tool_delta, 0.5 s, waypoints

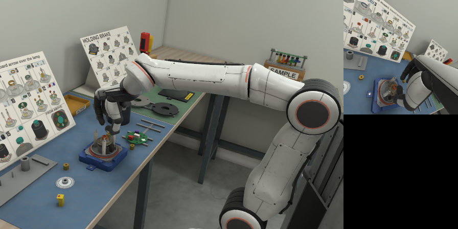R -144 523 866, -5 100 6, -62 -8 78, 10, tips 25 44 155, 25 89 157, 9 62 105, -14 57 94, -31 56 85. Base. Camera 1489, 6 45 89, 99 -14 0

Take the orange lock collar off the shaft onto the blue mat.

R499497547500500500501t500500500i500500500m500500500r500500500l500500500 B500500500
